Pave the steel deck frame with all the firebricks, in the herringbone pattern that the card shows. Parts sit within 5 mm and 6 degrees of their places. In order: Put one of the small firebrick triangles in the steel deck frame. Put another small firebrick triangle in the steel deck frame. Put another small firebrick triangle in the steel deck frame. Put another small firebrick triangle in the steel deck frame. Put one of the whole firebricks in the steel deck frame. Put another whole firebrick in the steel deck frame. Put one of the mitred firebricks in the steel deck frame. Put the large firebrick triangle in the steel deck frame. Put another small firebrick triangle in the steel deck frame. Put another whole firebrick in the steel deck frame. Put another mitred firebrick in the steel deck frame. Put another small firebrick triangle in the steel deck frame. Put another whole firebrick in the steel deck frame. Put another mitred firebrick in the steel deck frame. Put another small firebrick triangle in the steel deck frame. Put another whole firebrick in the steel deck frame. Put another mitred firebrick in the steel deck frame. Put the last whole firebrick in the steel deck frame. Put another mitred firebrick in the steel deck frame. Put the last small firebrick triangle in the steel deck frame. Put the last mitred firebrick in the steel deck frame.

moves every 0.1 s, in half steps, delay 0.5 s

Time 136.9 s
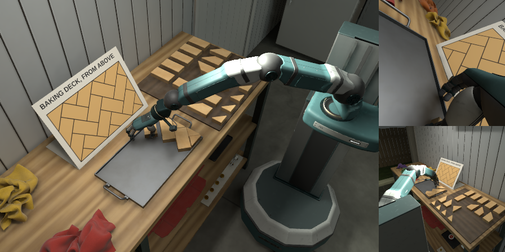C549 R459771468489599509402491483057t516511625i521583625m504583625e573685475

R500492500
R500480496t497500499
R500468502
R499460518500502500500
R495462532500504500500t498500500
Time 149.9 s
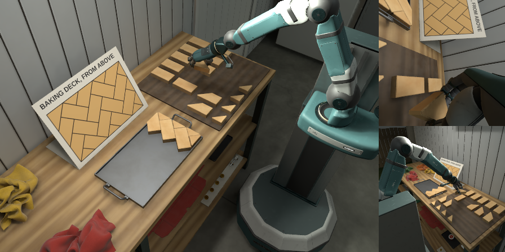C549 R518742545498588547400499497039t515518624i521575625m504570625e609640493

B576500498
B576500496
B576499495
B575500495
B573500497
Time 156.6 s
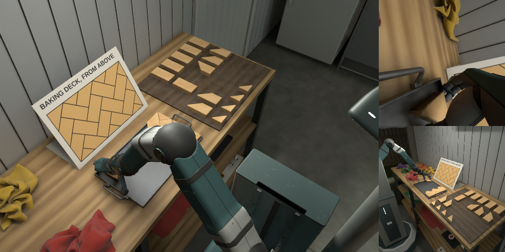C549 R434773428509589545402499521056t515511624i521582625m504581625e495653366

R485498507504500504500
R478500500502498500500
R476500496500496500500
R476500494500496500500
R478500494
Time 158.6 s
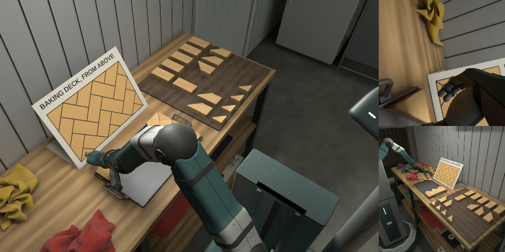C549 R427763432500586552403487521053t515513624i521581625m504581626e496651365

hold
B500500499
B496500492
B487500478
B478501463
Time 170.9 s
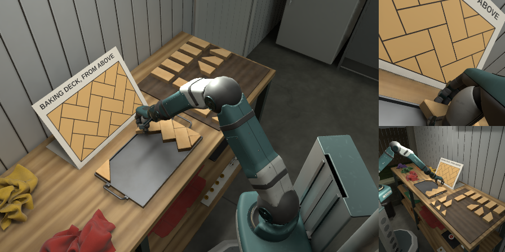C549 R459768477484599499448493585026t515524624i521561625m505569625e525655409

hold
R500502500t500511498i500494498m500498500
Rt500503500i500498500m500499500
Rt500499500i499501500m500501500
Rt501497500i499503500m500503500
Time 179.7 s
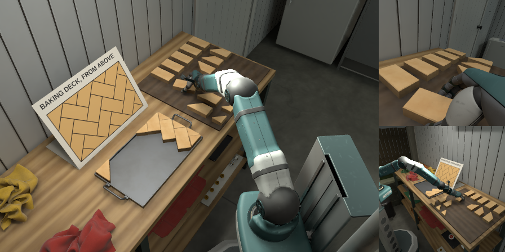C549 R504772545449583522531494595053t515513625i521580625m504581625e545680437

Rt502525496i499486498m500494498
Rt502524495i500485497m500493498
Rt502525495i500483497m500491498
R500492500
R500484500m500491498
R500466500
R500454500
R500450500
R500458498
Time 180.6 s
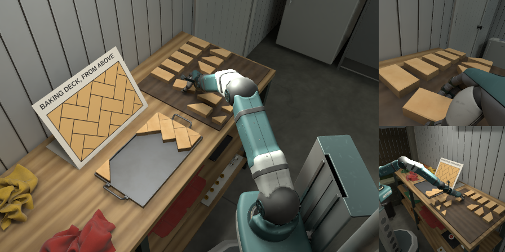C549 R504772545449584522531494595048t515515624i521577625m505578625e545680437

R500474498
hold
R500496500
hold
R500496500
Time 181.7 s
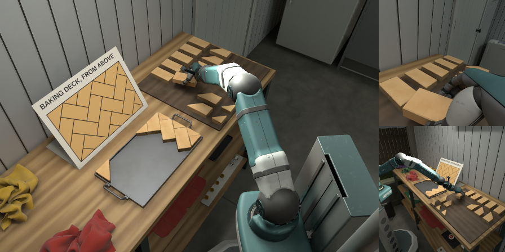C549 R504760545449584522531494595048t515515624i521577625m504577625e546673434

R456498400500488498500
R451500390500486500500
R447500383500484500500
R448500381498482498500
R446500379498482498500
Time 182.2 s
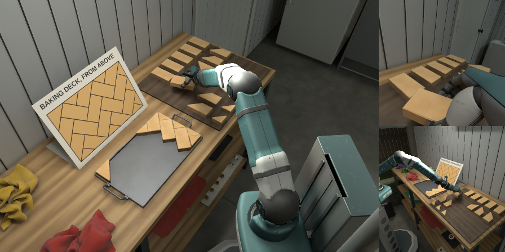C549 R501760537449583520528494596048t515515624i521577625m504577625e544668430

R444500379498480500500t504525495i499484497
R444500379498480500500
R444500381498478498500
R446500383500478498500
R449502391500480500500
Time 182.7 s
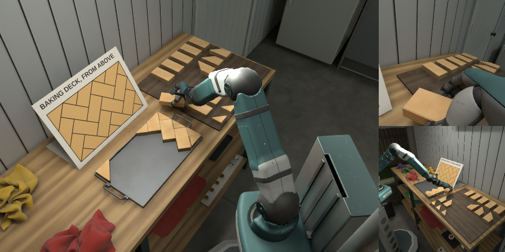C549 R489761509447584514515493599048t515515624i521577625m504577625e540655418

R456500406498482500500
R464500427498486500500
R474500448500490500500
R483500468500492500500
R491498485
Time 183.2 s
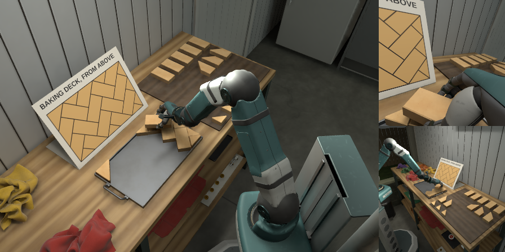C549 R475761478447585504497493600048t516515625i521577625m504577625e535647406

hold
Rt501525495
R498498498
hold
hold
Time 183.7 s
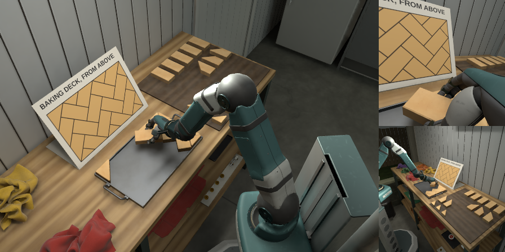C549 R467761461447585498485493599047t516515625i521577625m504577625e532645400

hold
hold
R502512498
R502526498
R502532500
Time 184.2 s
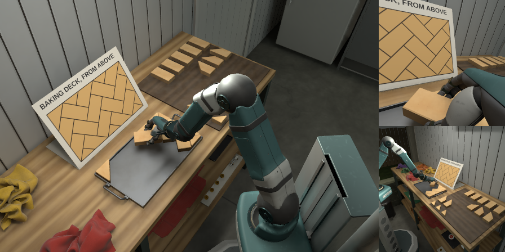C549 R467761460447585498485493599047t515515624i521577625m504577625e532645400

R502530500
R502528500
R502526500
R500520500
R500512500
R502506500
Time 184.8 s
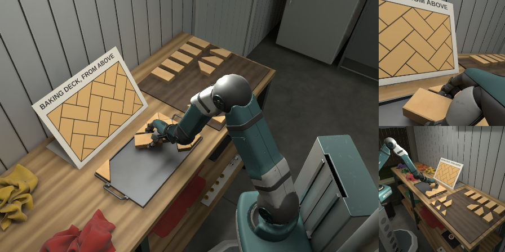C549 R467767460447585498485493599047t515515624i521577625m504577625e530648402

hold
hold
R500500500t501519497i499488498m500494499
Rt500507500i500496500m500498500
Rt500499500i500501500m500501500
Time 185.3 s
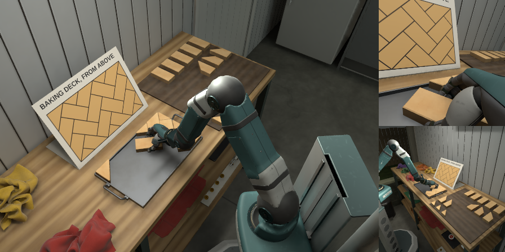C549 R467773460447585498485493599047t515515624i521577625m504577625e527652405

Rt500497500i500503500m500503500
Rt500495500i500505500m500505500
Ri500505500m500505500
Rt500498500i500503500m500503500
hold
R500500500502500500500t500501500
R500496498508496503500
R500494496516494505500
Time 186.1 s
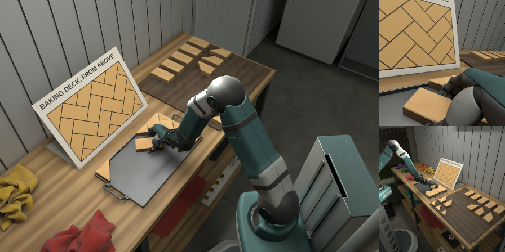C549 R467773460447585498485493599054t515511625i521581626m504581626e527652406

R500490494525492510500
R500488494531492513500
R500488496527494512500
R502492500519496508500
R501498508510500503500
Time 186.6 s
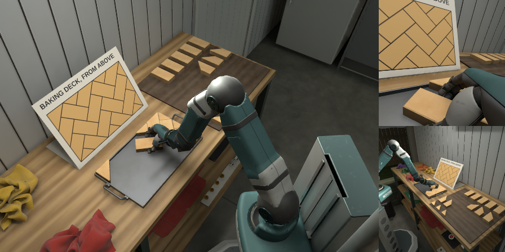C549 R467772460446584500483489598059t515510625i521584626m504583626e527652406

R499500518
R496500524500504502500
R498500524
R498500522500502500500
R498500520500502500500
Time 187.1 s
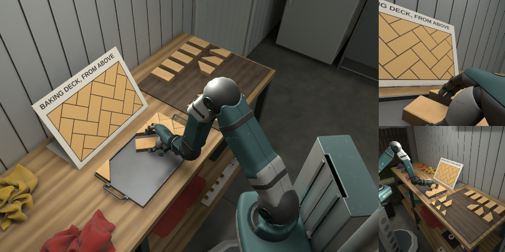C549 R467769460439578515480466592059t516510625i521584626m504583626e525655408

R499500518500502500500t499502499
R501500512
R501500506
R500498502t499502500
R500486498
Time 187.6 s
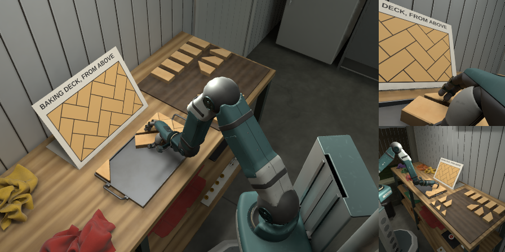C549 R467769465439577517482466592059t516509625i521584626m504583626e525656410

R502472496
R514462501500502500500t500503500
R525460508500504500500t500501500
R531468515500506500500t500499500
R533480515500508500500
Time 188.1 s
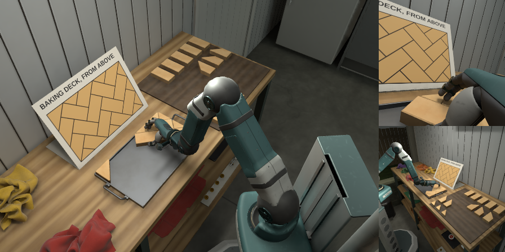C549 R467769467439578517483466593059t515509624i521584626m504583626e525657410

R521490510
R510496505
hold
hold
hold
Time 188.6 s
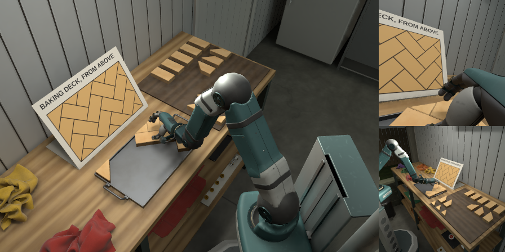C549 R472760469440577520487466593057t515511624i521584626m504583626e531650406

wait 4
R515500509498504500500t501488501i500511500m500512500
R535500519496510502500i500512500
R558500531494516503500t501490500
R579498541492522505500
R596498550490528505500
R606498557487532507500m500501500
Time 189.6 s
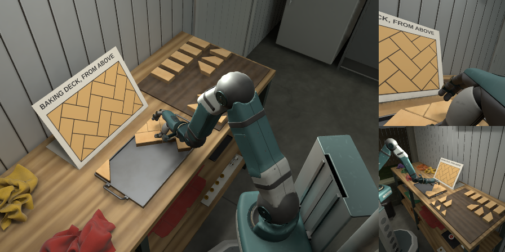C549 R474759470440577521488466593058t514511624i521584626m504583626e533649406

R611500559487532507500
R613500560489532507500
R613500560489532507500
R613498560489532507500
R613498562489532509500
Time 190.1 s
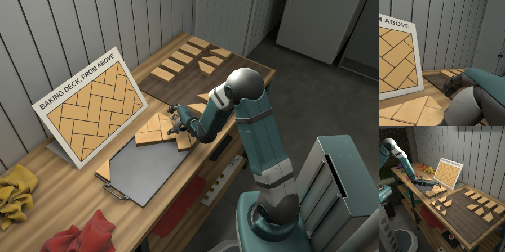C549 R491759479441577525505472596082t515498625i521595626m504595626e540647409

R613498560491532509500
R608500555491530507500
R596500548493526507500
R573500536496520506500
R552500526498514504500
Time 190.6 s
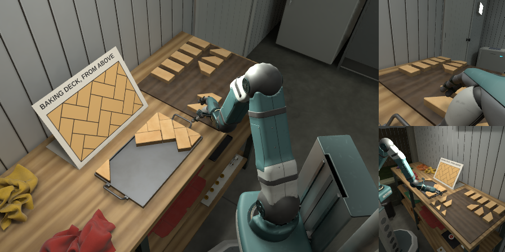C549 R519759494444576534535484592083t516498625i521595626m504596626e552646412

R529500512
hold
R504498500
hold
hold
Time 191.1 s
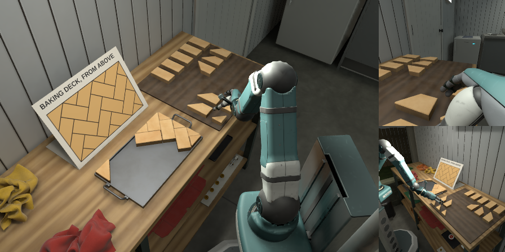C549 R544759507447574542557494582083t516498625i521595626m504596626e561648416

hold
B500500502
B500500509
B500500520
R498500500 B500500530
B500500540
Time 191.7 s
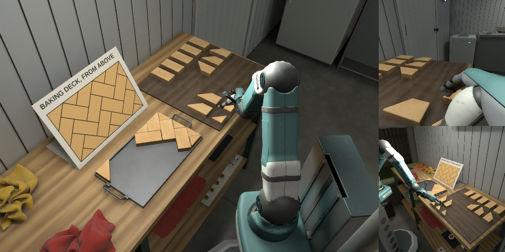C549 R548758509448574543560495580083t516498625i521595626m504596626e563648416

B500500549
R498500498 B500500557
B500500564
B500500570
B500500575
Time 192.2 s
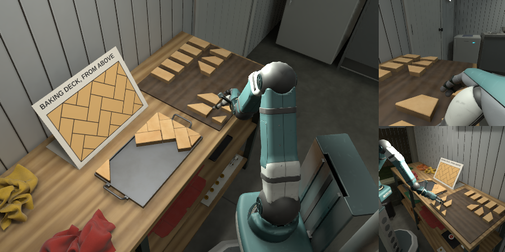C549 R540758507446574541555495583083t516498625i521595626m504596626e560648415

B500500578
R498500500 B500500580
B500500582
B500500581
B500500579
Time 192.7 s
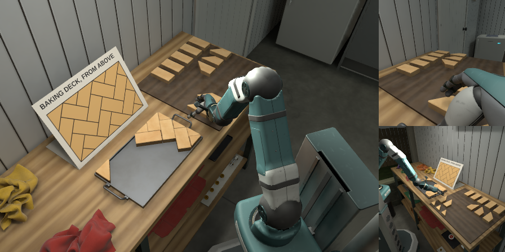C549 R509759494438574528536495593083t516498625i521595626m504596626e549648409

B500500575
B500500571
B500500565
B500500559
R500500500 B500500551
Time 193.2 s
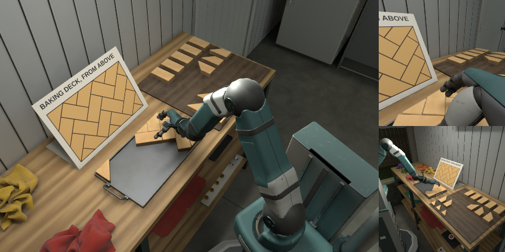C549 R473759467433574508507495600083t516498625i521595626m504596626e537648398

B500500542
B500500532
R502500502 B500500522
B500500512
B499500503
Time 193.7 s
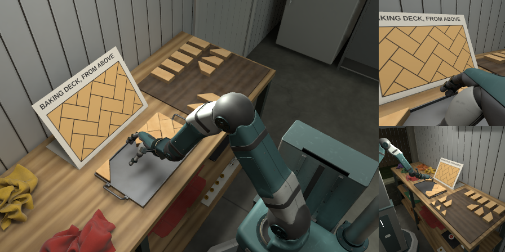C549 R451759436433574491481495598083t516498625i521595626m504596626e529648385

B494500499
B488500498
B481500499
B474500498
B468500498
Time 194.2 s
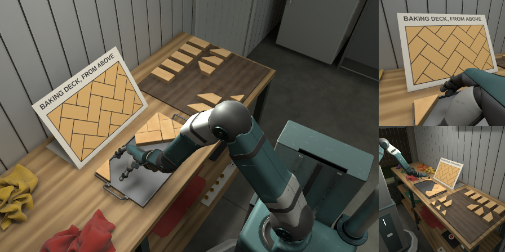C549 R444759422434574484471495595083t516498625i521595626m504596626e527648379

B462500498
B457500497
B451500497
B447500497
B442500497
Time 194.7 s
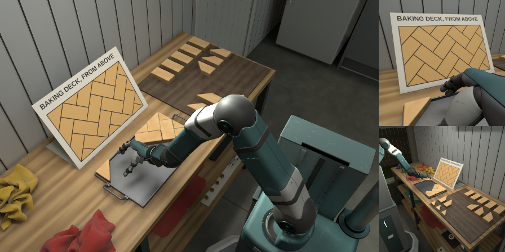C549 R448759429434574484471495596083t516498625i521595626m504596626e531648386

B438500496
B434500496
B432500496
B430500496
B429500496
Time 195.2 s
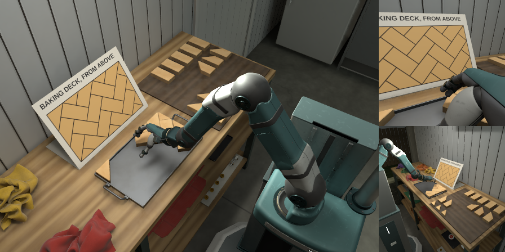C549 R461759450434574485472495596083t516498625i521595626m504596626e544648407

B426500496
B426500496
B426501496
B427501495
B428500497
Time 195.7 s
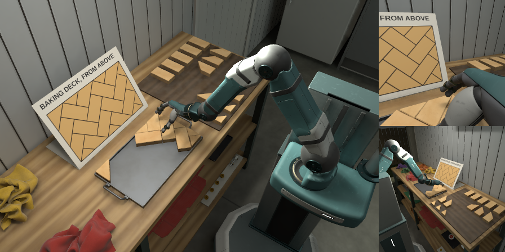C549 R481759482434574485473495596083t516498625i521595626m504596626e564648437

B430500498
B432500497
B435500496
B439500497
B443500496
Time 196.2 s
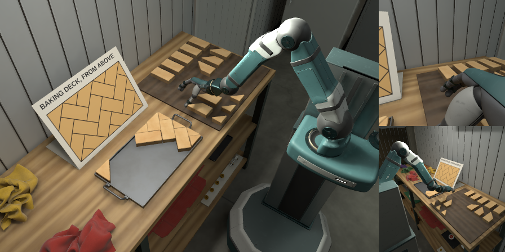C549 R504759517434574487475495597083t516498625i521595626m504596626e586648471

B448500497
B452500497
B458500498
B463500498
B469500498
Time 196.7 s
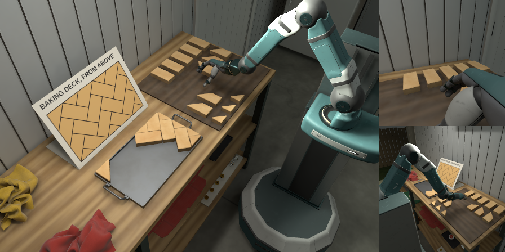C549 R525759548434574487476495597083t516498625i521595626m504596626e606648502

B476500498
B482500499
B488500500
hold
hold
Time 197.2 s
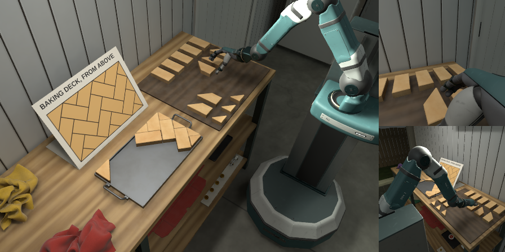C549 R540759570433574488476495597083t516498625i521595626m504596626e620648522

hold
R495500516500502500500 B500500500
R487500535500504500500
R477500556500506500500
R471500578500508500500
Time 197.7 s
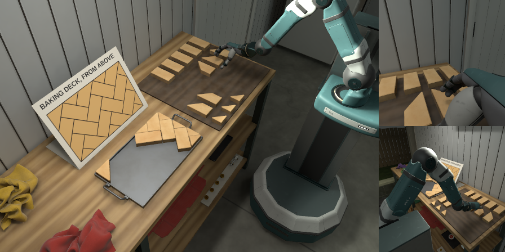C549 R545759578433574488477495597083t516498625i521595626m504596626e626648530

R466500596500510500500
R463500607500512502500
R460498613500512502500
R460498613500510500500
R465498605502508500500
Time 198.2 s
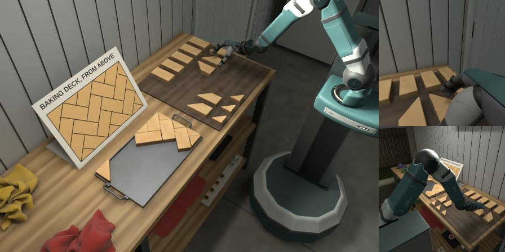C549 R542759584433574490479495598083t516498625i521595626m504596626e624650532

R472500592502508502500
R478498570
R488498549500504502500
R496500526
hold
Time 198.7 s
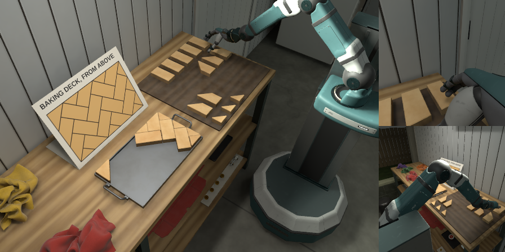C549 R531759612432573495488496599083t516498625i521595626m504596626e620662543

hold
hold
R502498500500500500500
hold
R496510504
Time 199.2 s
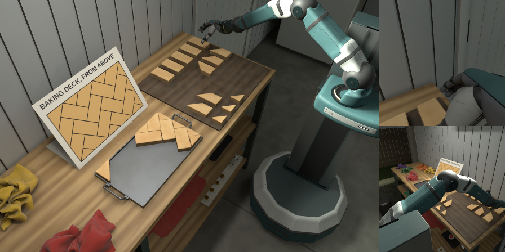C549 R526759628432573498493496600083t516498625i521595626m504596626e617672550

R489526511500498498500
R487538513
R491542507
R498540502
R500536502500498496500
